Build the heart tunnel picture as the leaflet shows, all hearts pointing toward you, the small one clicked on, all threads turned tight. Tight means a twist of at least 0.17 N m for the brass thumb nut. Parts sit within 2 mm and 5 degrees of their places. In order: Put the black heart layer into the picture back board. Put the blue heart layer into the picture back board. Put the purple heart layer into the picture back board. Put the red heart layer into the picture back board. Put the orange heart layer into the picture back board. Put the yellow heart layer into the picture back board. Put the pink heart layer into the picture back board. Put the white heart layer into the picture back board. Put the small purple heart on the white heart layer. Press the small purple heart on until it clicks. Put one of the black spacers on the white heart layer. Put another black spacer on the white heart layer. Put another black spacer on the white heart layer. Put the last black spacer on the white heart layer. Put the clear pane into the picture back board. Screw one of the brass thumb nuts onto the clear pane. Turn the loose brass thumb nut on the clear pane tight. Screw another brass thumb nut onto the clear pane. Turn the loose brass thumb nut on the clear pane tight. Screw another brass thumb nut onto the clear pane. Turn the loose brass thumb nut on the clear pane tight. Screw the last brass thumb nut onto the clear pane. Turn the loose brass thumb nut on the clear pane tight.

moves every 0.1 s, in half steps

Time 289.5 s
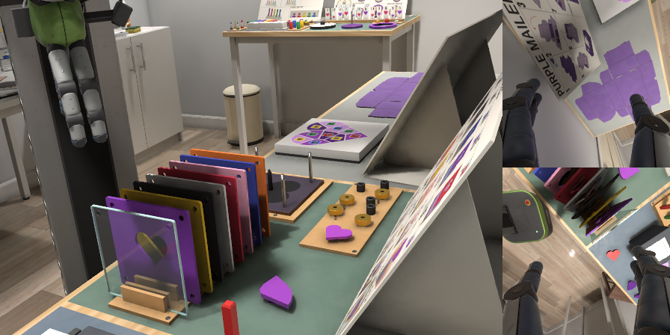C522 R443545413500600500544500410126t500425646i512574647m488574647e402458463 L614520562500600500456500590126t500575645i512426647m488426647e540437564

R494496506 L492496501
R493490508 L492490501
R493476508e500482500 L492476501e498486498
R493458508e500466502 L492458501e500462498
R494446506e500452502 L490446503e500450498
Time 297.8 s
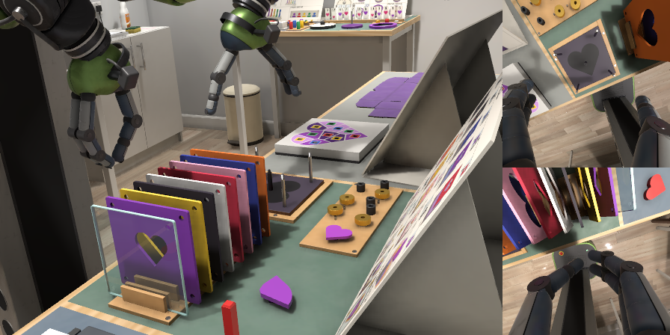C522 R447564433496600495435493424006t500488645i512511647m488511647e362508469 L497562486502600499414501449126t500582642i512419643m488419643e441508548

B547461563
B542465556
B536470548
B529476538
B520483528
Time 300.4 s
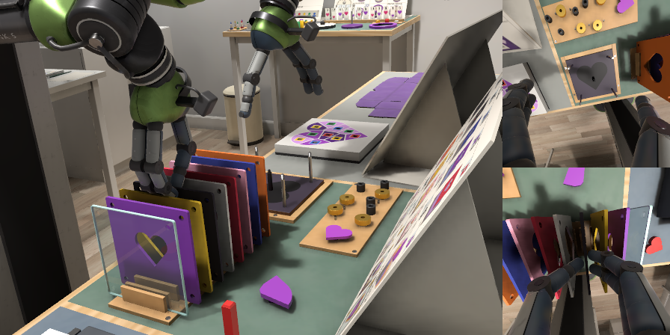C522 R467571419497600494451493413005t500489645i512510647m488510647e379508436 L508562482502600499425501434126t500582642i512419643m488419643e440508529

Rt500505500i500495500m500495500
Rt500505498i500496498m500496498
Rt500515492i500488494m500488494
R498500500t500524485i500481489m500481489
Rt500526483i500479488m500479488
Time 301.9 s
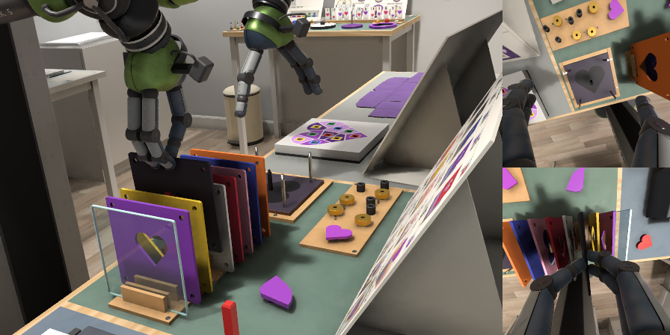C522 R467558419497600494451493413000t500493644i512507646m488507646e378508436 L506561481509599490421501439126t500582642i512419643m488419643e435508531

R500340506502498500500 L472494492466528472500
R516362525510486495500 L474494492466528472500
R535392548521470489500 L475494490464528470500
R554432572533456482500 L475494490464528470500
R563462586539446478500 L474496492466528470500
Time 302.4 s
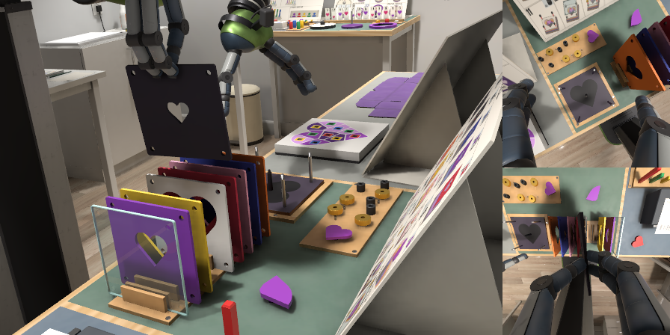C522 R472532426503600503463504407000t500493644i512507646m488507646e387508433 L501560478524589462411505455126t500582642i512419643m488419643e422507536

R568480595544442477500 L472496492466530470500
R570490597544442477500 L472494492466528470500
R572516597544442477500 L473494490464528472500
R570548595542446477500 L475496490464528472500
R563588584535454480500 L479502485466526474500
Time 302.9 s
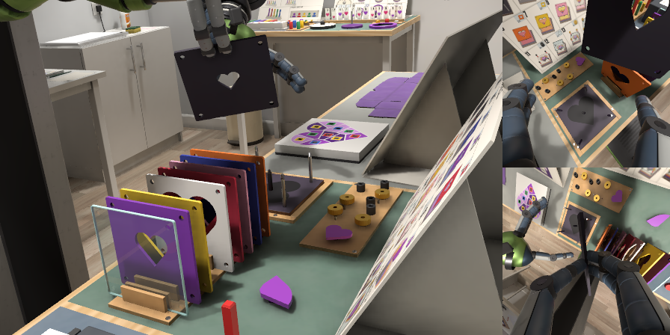C522 R487532446511593536506535407000t500493644i512507646m488507646e401506430 L496559476531570436405516472126t500582642i512419643m488419643e413505536

R553610574529464484500 L485508479471524476500
R534594562519476487500 L494514474481516483500
R517560553513486491500 L500516474
R504528536 L501512480496504496500
hold
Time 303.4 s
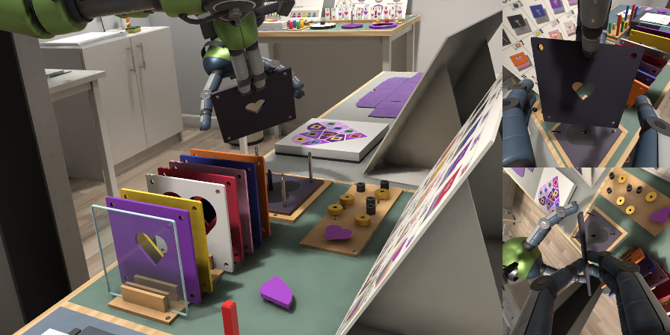C522 R495548460510586551526547415000t500493644i512507646m488507646e408504430 L495561470530557424405523480126t500582642i512419643m488419643e413505536

R496502506
hold
hold
hold
hold
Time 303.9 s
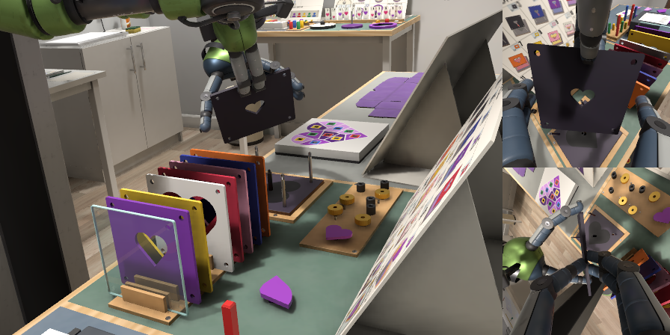C522 R495548460511586551526547416000t500493644i512507646m488507646e408504430 L495561470530557424405524480126t500582642i512419643m488419643e414505536

L502498504498500500500
L504496504496500500500
L504498504
L502498502
hold
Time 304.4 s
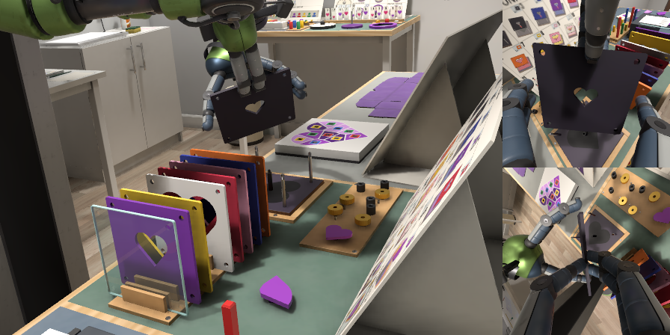C522 R495548460511586551526547416000t500493644i512507646m488507646e408504430 L496561471530556423405523480126t500582642i512419643m488419643e414505536

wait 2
Rt500524486 Lt500490504i500509504m500509504
Lt500487504i500512504m500512504
Li500511503m500511503
Li500508501m500508501
Lt500487504i500510503m500510503
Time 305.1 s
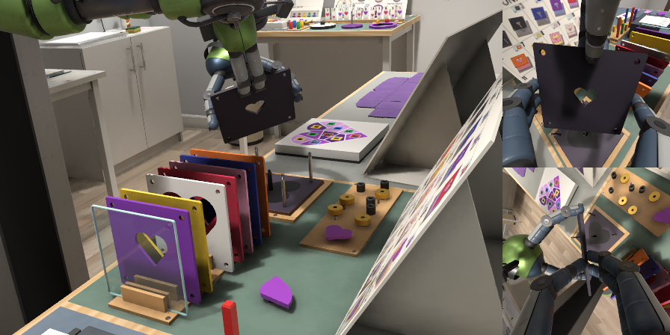C522 R495548460511586551526547416000t500493644i512507646m488507646e408504430 L496561471530556423405523480126t500573644i512428645m488428645e414505536

Lt500473506i500520506m500520506
Lt500462505i500528506m500528506
Lt500463505i500529506m500529506
Lt500463504i500531505m500531505
Lt500464504
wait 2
Rt500512494i500488495m500488495
Rt500501500i500499500m500499500
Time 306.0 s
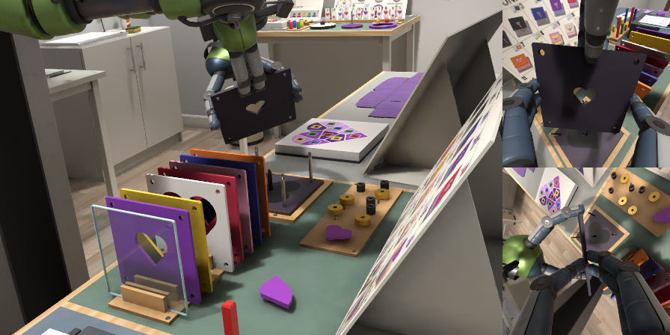C522 R495548460511586551526547416000t500492644i512507646m488507646e408504430 L496561471530556423405523480125t500570645i512428646m488428646e414505536

R496500500500500498500t500499500i500501500m500501500
R496498500t500498500i500502500m500502500 L498500504
R496488494t500499499 L495508520500496502500
R493476486498502502500 L494518536504492506500
R488474473492512507500 L496526536513480517500
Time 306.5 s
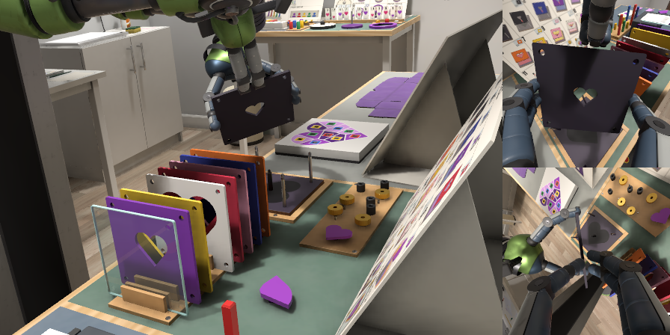C522 R494546459511586550526546415003t500490644i512509647m488510647e407504430 L496563474531557424405521478124t500570645i512428646m488428646e413505535

R478482467483522511500i500501500m500501500 L500528526524468528500
R474502466475534514500t500499501i500502500 L505528514534458536500
R470516470471540516500t500498501m500502500 L505528508538454538500
R470526474469544518500t500498501 L506528506538452538500
R472530474469544518500 L508528507536452538500
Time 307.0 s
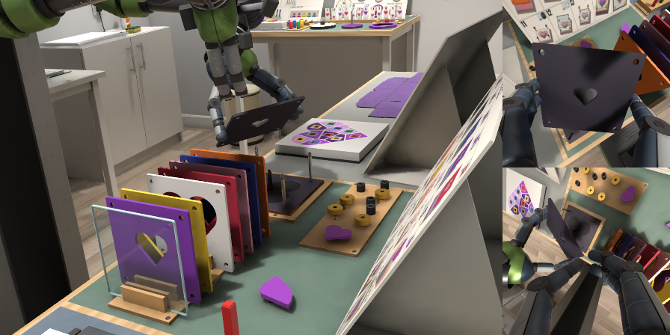C522 R489548452511595530498531405006t500488645i512511647m488511647e399506432 L497570478532581451412506453124t500570645i512428646m488428646e413505537

R472532474467544518500 L508528507535452540500
R472532474467544518500 L510528507535452540500
R472532474467544518500 L508530505537452540500
R474532474467544518500 L510528505537450540500
R473538476469542518500 L508530505535452540500
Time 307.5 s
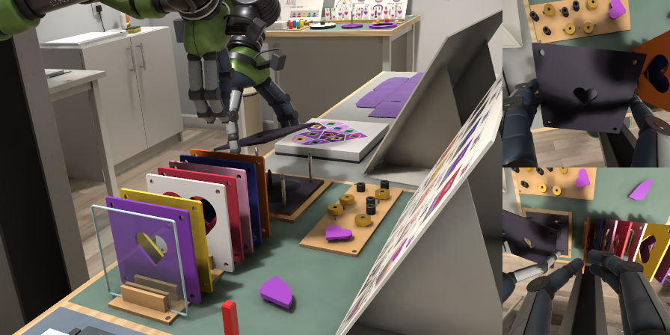C522 R483555445503600504465505407007t500488645i512511647m488512647e390508434 L499577480517597484433499425124t500570645i512428646m488428646e423507537

R477542479473538514500 L508530507534454538500
R483546485481526511500 L506534504526464530500
R489542491490514505500 L504534504519476519500
R494528498 L502526502509486511500
R496514502498502500500
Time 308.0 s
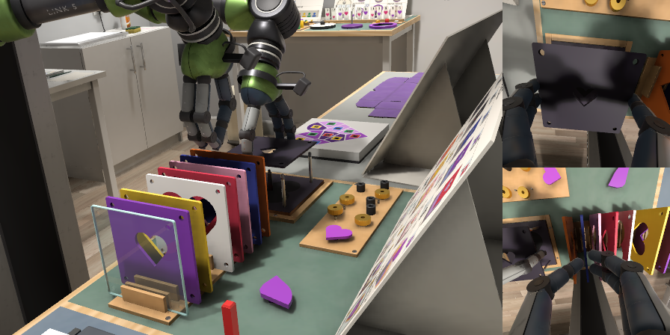C522 R481564443496600494451493413007t500488645i512511647m488512647e388508434 L500584481501600501451502413124t500570645i512428646m488428646e432508533

hold
hold
R498498500
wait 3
R500498500
hold
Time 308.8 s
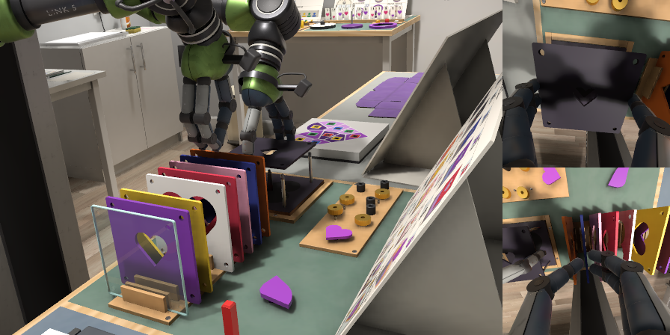C522 R481564443496600494451493413007t500488645i512511647m488512647e388508434 L500584481501600501451502413124t500570645i512428646m488428646e433508532

R500498500
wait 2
R496514500 L498510502502500500500
R496530500 L496522502
R496542500 L496534502
R498540500 L498534500
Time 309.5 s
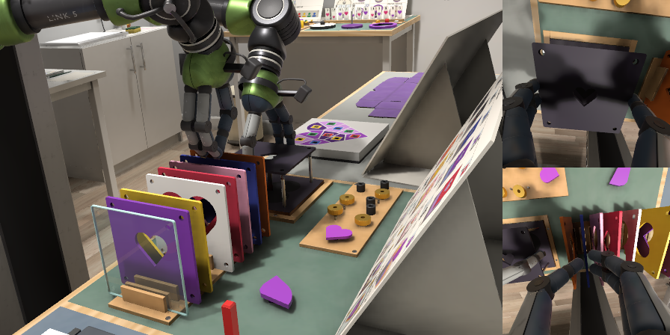C522 R481568443496600493451492413007t500488645i512511647m488512647e388508434 L500587481500600502451502413124t500570645i512428646m488428646e434508532

R498526500 L498524500
L498512500
hold
hold
R498500500
hold
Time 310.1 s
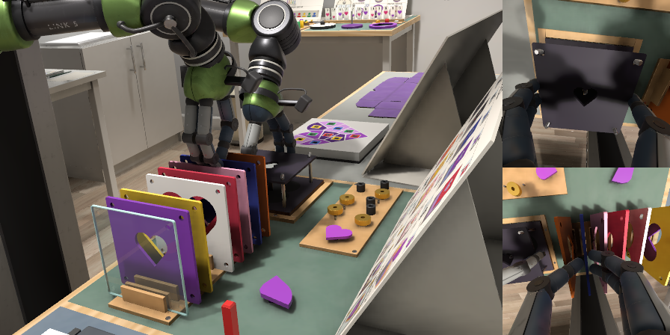C522 R481571442496600493451493413007t500488645i512511647m488512647e388508434 L500590481501600502451502413124t500570645i512428646m488428646e434508532

Rt500504501i500495500m500495500 L498510502
L498526502
Rt500505500i500495500m500495500 L498542500
Rt500505497i500496498m500496498 L498548500
Rt500516491i500488494m500488494 L498540500
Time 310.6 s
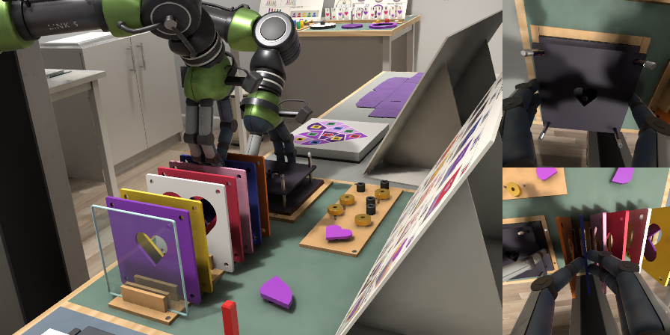C522 R481571442496600494451493413001t500490646i512508647m488508647e388508434 L500596481500600502451502413124t500570645i512428646m488428646e436508531

Rt500525485i500481490m500481490 L498524500
Rt500527483i500478488m500479488
Rt500526484
L498500502
Rt500525485m500479489
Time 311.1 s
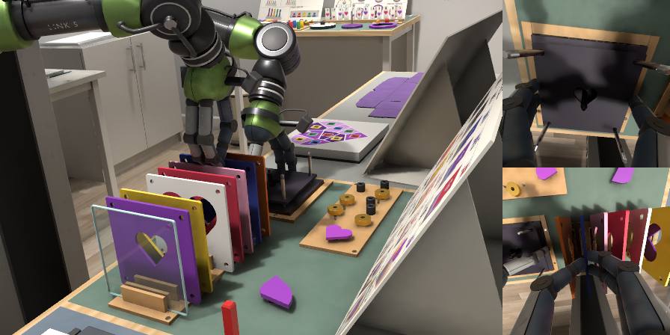C522 R481571442496600493451493413000t500493644i512507646m488507646e388508434 L500599481500600502451502413124t500570645i512428646m488428646e437508530

hold
hold
L498500500502502500500t500482504i500516504m500516504
Lt500499500i500500501m500500501
Lt500501500i500498500m500498500
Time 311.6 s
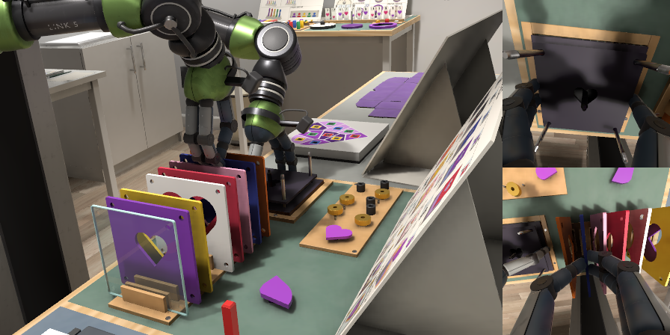C522 R481571442496600493451493413000t500493644i512507646m488507646e388508434 L500599481500600502451502413126t500571645i512427646m488427646e438508530

L498500500502500502500t500502500i500498500m500498500
Lt500503501i500498500m500498500
L498496500500500500500t500508498i500494497m500494497
L498478500500500496500t500511496i500494497m500494497
R498494500 L498456500498500496500t500508496
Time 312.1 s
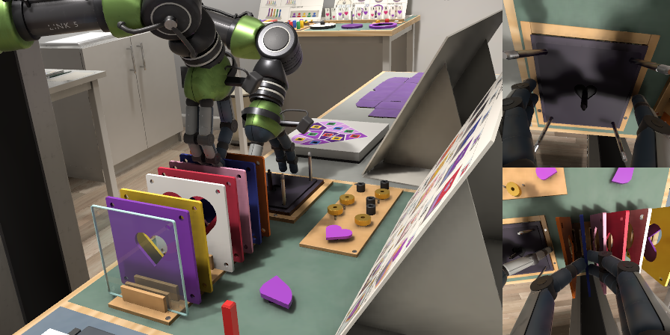C522 R481571442496600493451493413000t500493644i512507646m488507646e388508434 L500599481500600503451502413126t500580643i512421644m488421644e438508530

R498478502 L496426500495506492500t500503498m500498499
R496456502 L494410498487516485500t500499500
R496420502 L490412495479528477500
R498388500 L488428493472538468500
R498364500 L486442493468544464500
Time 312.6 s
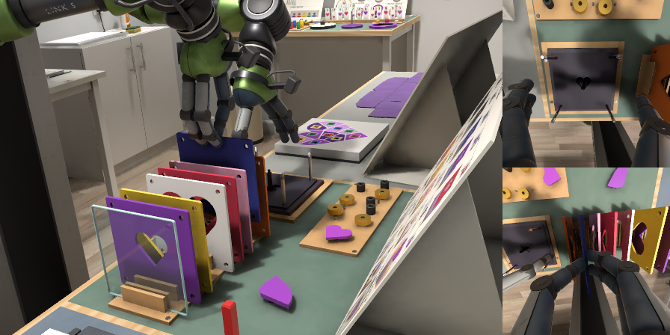C522 R481560443497600494451493413000t500493644i512507646m488507646e388508434 L499583480512599492440500420126t500582642i512419643m488419643e427507535

R500358500502500500500 L486448493466546462500
R506374506508490497500 L487450491464548462500
R513400513517478491500 L487450491464548462500
R521442521525464486500 L487450491464548462500
R526476528533456482500 L486450493464546462500
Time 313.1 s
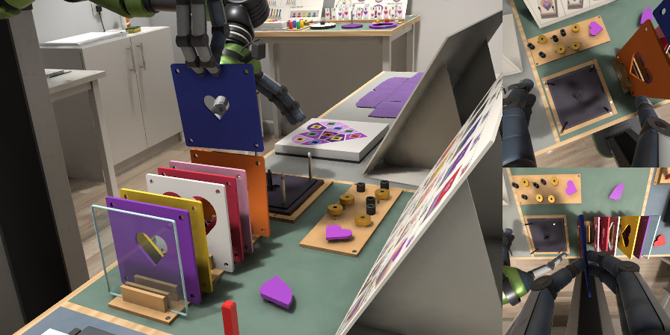C522 R483536444502600501460502408000t500493644i512507646m488507646e393507434 L497572477529587460416503445126t500582642i512419643m488419643e416505538

R530500532537450480500 L488452493464546462500
R534512532537448478500 L487452491464546462500
R534522534540448476500 L489454489466546462500
R534534532540448476500 L491458487468544464500
R534556532539448478500 L499478478476534472500
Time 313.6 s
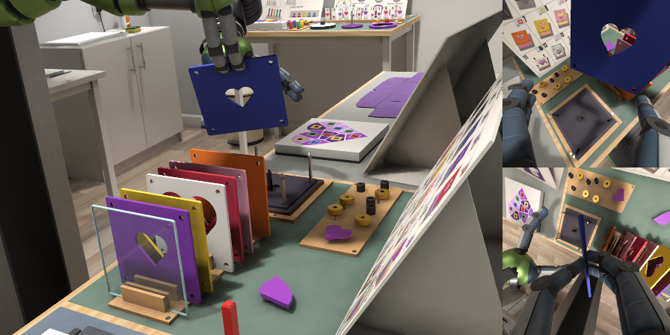C522 R490539452511595531498531405000t500493644i512507646m488507646e400506432 L495562475532564430405518473126t500582642i512419643m488419643e411504536

R532568532535452478500 L506500468485522483500
R522554535527462484500 L506510472
R510530537519476489500
R498508528
R495500516504496496500 L496498500
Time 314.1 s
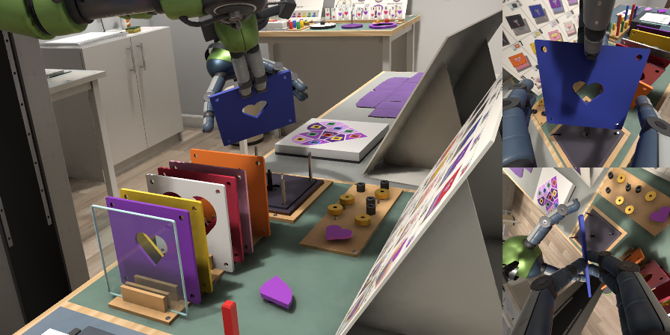C522 R495549459510586551525547415000t500493644i512507646m488507646e408504430 L496562470529557423405523481126t500582642i512419643m488419643e415505536

hold
hold
hold
hold
Rt500524486i500478488
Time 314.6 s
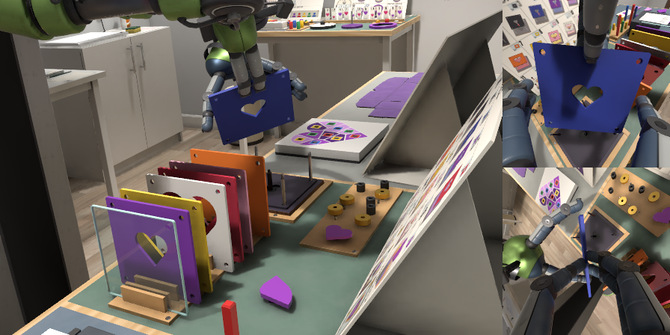C522 R495549460511585551526547416000t500493644i512507646m488507646e408504430 L496562470530557423405523481126t500582642i512419643m488419643e415505536

L498500500498500500500t500495503i500506503m500506503
L496500502496500500500t500487504i500513504m500513504
L496500500494500500500t500487503i500513503m500513503
L496498500t500492501
Lt500493503i500505502m500506502
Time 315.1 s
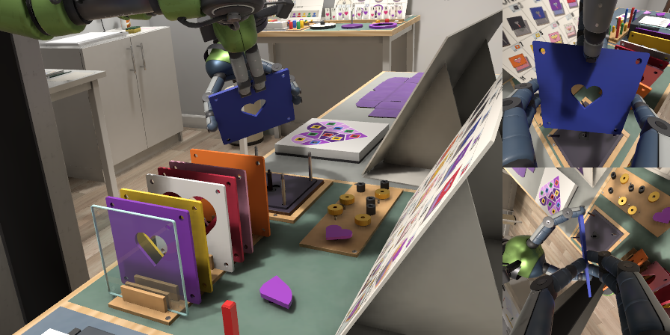C522 R495548460511585551526547416000t500493644i512507646m488507646e408504430 L496562470530555422405523480126t500573644i512428645m488428645e415505536

Lt500480506i500515505m500516505
Lt500466507i500526506m500526506
Lt500463506i500529506m500529506
Lt500464505
Li500529505m500529505
hold
Rt500513494i500488495m500489495
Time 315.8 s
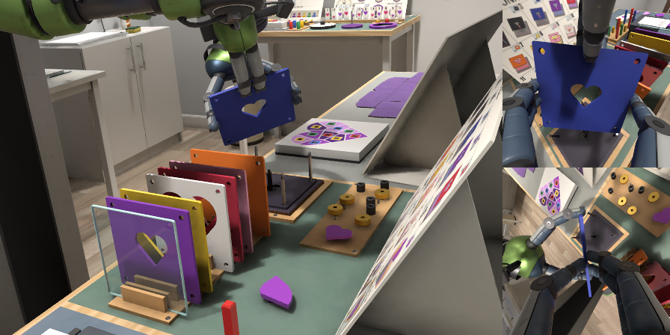C522 R495548460511585551526547416000t500492644i512507646m488507646e408504430 L496562470529555422405523480125t500571645i512429646m488429646e415505536

Rt500499500i500499500m500499500
R498500502500500498500t500499500i500501500m500501500
Rt500498500i500502500m500502500
R496494498 L497504510500500502500
R495480488500500502500 L496514530502498502500
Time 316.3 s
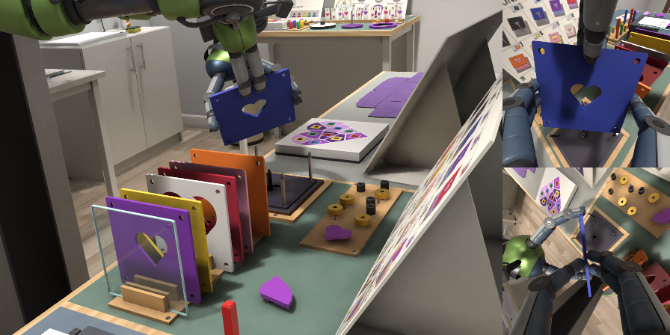C522 R495548460511585551526547416003t500489645i512510647m488510646e408504430 L496562471529555422405522480125t500571646i512429646m488429646e415505535

R484472467496506504500 L495522540509488511500
R470476444487516509500 L498528534521474521500
R449492423479528513500i500501500m500501500 L501528520530462532500
R436510408473536516500t500499500i500502500 L503528512536454538500
R430522401469542518500t500498501m500501500 L505528508537452540500
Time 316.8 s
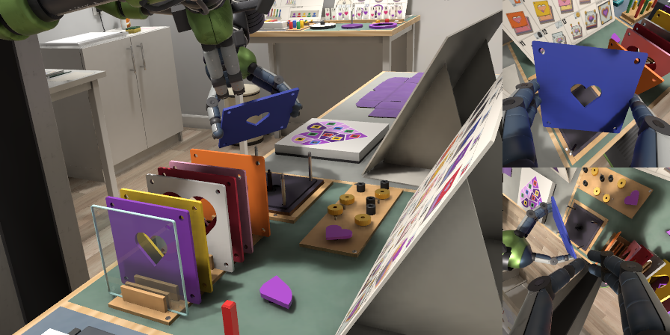C522 R487546446512592539509538408004t500489645i512511646m488510646e400506430 L496568477532573440408509462125t500571646i512429646m488429646e413505536

R428530399467544520500m500501500 L505528508537450540500
R428532399467546520500 L507528508537450540500
R428534399467546520500 L507528508535450540500
R428534399467546520500 L509528509535452540500
R428534399465546520500 L510528507535452540500
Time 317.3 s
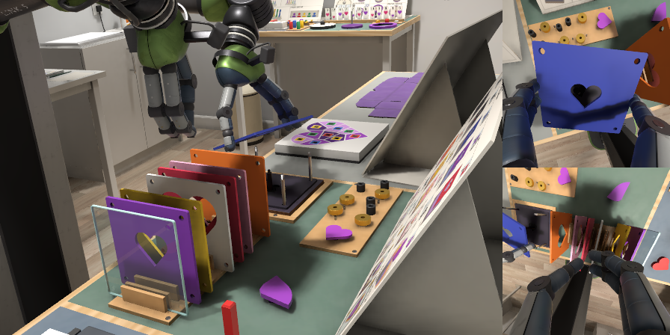C522 R472553423506599513473514405007t500488646i512511647m488511646e386508433 L498575479523594473426499433125t500571646i512429646m488429646e419506537

R430536403467544518500 L507530508537452540500m500530505
R436540410469540518500 L510530507537452540500
R450544431475530514500 L508532507532458534500
R469544458483518509500 L506534504522468525500
R485536481 L502532504515482515500
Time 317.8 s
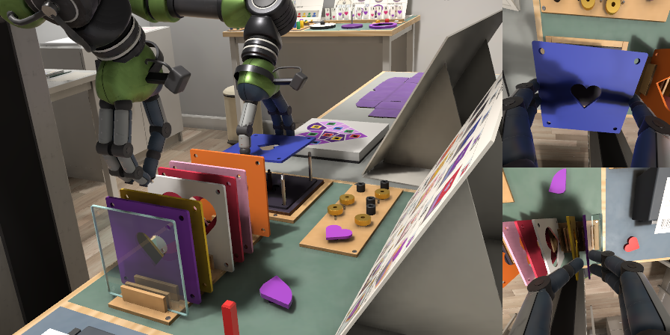C522 R461562408497600495451494413007t500488646i512511647m488511646e379508436 L500583481502600499450501414125t500571646i512429646m488429646e431508533

R494522494
R498508500498502500500
R498502502 L498500502500498500500
hold
hold
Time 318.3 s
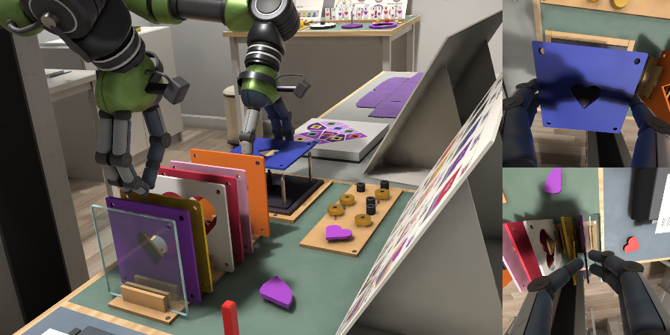C522 R461564407497600494450493413007t500488646i512511647m488511646e378508437 L500584481500600502452502412125t500571646i512429646m488429646e433508533

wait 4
R498500502
hold
L498500502
hold
hold
R498514500 L498510502
R498530500 L500522502
R498540500 L500532500
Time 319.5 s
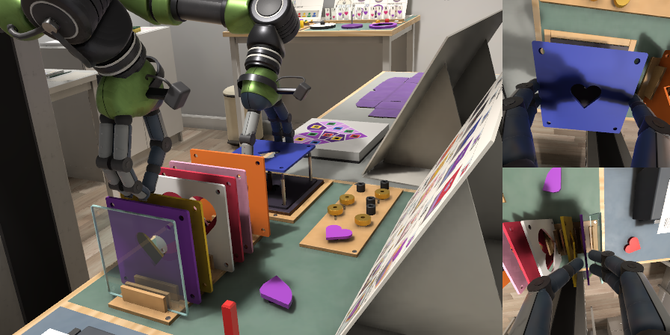C522 R461566407496600494450493413007t500488646i512511647m488511646e378508437 L500586481500600502452502412125t500571646i512429646m488429646e433508532

R500538500 L500532500
R498526500 L500524500
hold
hold
hold
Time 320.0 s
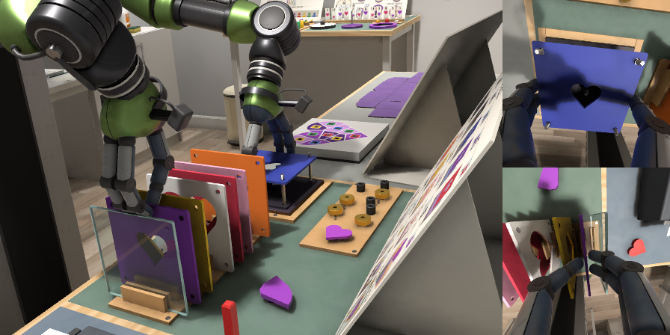C522 R461572407497600494450493413007t500488646i512511647m488511646e378508437 L500591481500600502452502412125t500571646i512429646m488429646e434508532

hold
Lt500466505m500531505
Rt500505500i500495500m500495500 L498508500
L498524500
Rt500506500i500495500m500495500 L498540500
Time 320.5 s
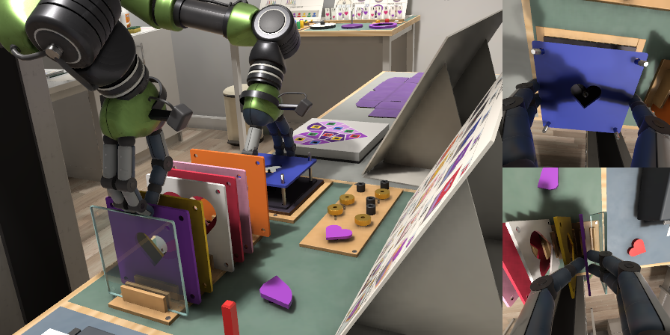C522 R461572407497600494450493413001t500490646i512509647m488509647e378508437 L500593481500600502452502412125t500571646i512429646m488429646e435508531

Rt500502499i500499499m500499499 L498548502
Rt500512494i500491496m500491496 L498540502
Rt500522487i500483491m500483491 L498524502
Rt500527482i500478488m500478488
Rt500526483m500478488
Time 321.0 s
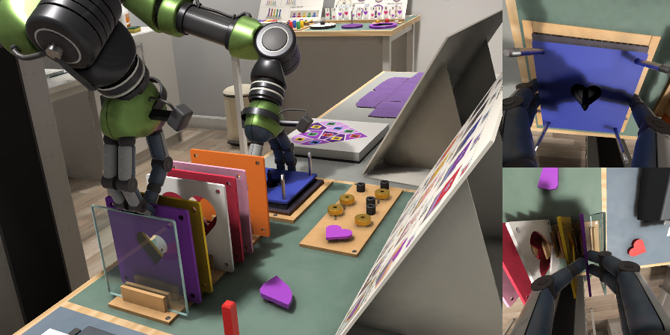C522 R461572407497600494450493413000t500493644i512508646m488508646e378508437 L500599481500600501452501412125t500571645i512429646m488429646e437508530

Rt500525484
Ri500478488
hold
hold
hold
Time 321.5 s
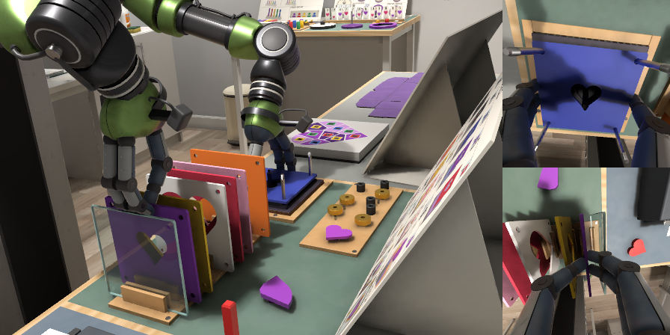C522 R461572407497600494450493413000t500493644i512508646m488508646e378508437 L500599481500600501452501412125t500571645i512429646m488429646e437508530

hold
R500484502 L500500500502502500500t500474505i500522505m500524505
R500468502 Lt500492502i500507502m500508502
R500440502 L500500500502500502500t500501500i500499500m500499500
R498418500 L498500500502500502500t500502500i500498500m500498500
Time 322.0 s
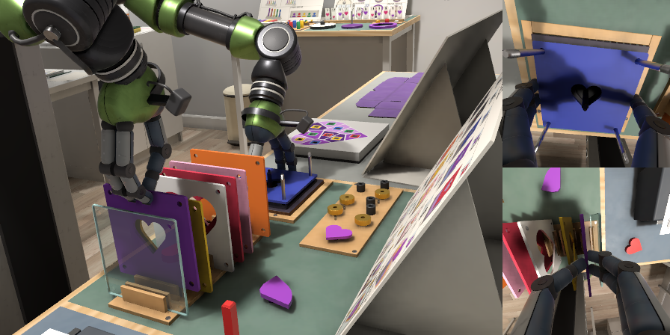C522 R461566407497600494450493413000t500493644i512508646m488508646e378508437 L500599481499600502451501413126t500573645i512427646m488427646e438508530

R498396500 Lt500502501i500497500m500497500
R498384500 L498496500500500498500t500503500i500497499m500497499
R498378502 L498478502t500509496i500493497m500493497
R500380504502498500500 L498456502498502496500t500509495i500494497
R511390519506492498500 L496426500495508492500t500505497
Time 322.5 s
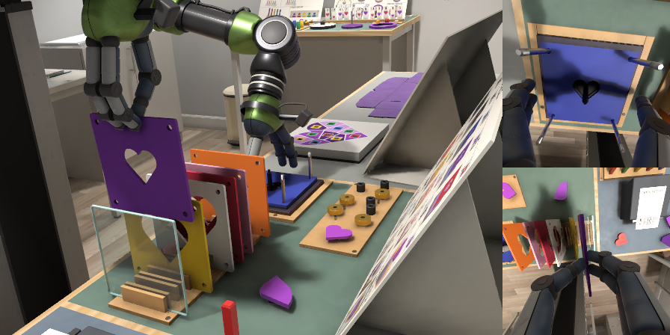C522 R461541408497600494451494413000t500493644i512508646m488508646e380508436 L500595481501600502451502413126t500583641i512420643m488420643e436508531

R524408540512482495500 L494410498487516485500
R542442563519472489500 L490414495479528477500t500499500
R555474584525464486500 L488428493472538468500
R562496594531460484500 L486442493466544464500
R566504598533458482500t500524485m500477488 L486448493464546462500
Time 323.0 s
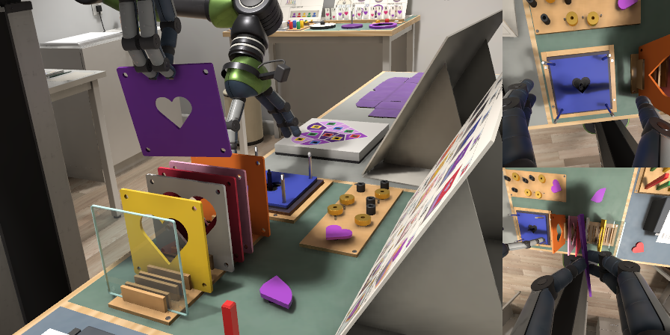C522 R471532423505599510472511405000t500493644i512508646m488508646e388508432 L498579479518597482432499427126t500582641i512419643m488419643e424507536

R566506598533458482500 L487450491464546462500
R568510597531458480500 L487450491464548462500
R566522594531458480500 L489450491464548462500
R564536592531460482500 L489452491464546462500
R558554588529462484500 L489452491465546460500
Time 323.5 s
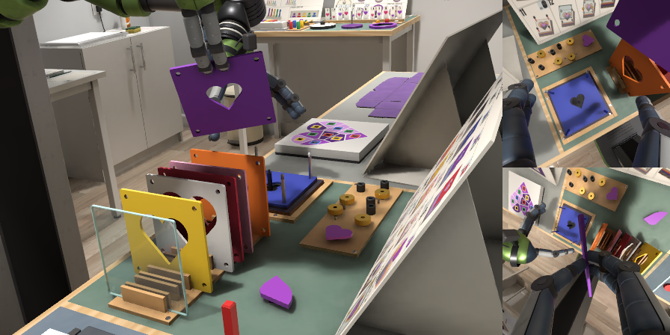C522 R486537443511593534504534406000t500493644i512508646m488508646e397507430 L496569477531581450412505453126t500582641i512419643m488419643e414505538

R555566582527466484500 L489452491465546460500
R549570573525470486500 L491452489464546462500
R540564565521474487500 L491458487468544464500
R525540554515482491500 L498480476476534472500
R509516543508490495500 L504500468485522483500
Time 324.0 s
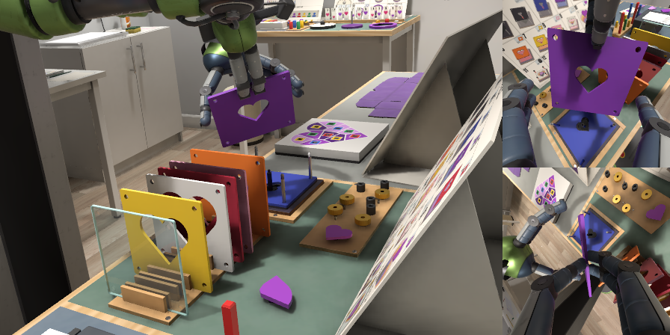C522 R495549458510586550525546415000t500493644i512508646m488508646e408504430 L495561473530558425405521478126t500582641i512419643m488419643e412505535

R500500528 L506508472
L503506484
hold
hold
hold
hold
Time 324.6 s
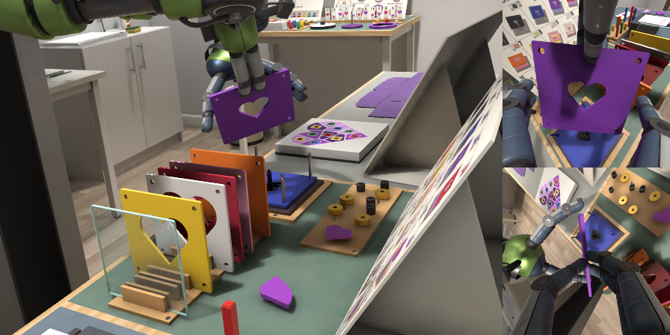C522 R495549460510586551526547416000t500493644i512508646m488508646e408504430 L496562470529556423405523481126t500582641i512419643m488419643e415505536

hold
L498498500500500498500t500498501i500505503m500505503
Rt500524486m500477487 L498496502t500491505i500513504m500513504
Lt500491504i500513503m500514503
Lt500491503i500510502
Lt500496502i500501501m500501501
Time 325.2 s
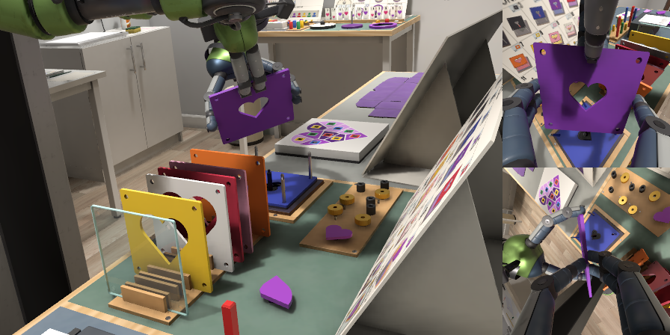C522 R495549460510586551526547416000t500493644i512508646m488508646e408504430 L496561470529556423405523481126t500575644i512430646m488430646e415505536

Lt500484505i500510503m500510503
Lt500472507i500521505m500521505
Lt500463506i500530505m500530505
hold
Lt500464505i500530505m500530505
Rt500512494i500488494m500488494 Li500531505
R496500500500500498500t500501500i500499500m500499500 Lm500531505
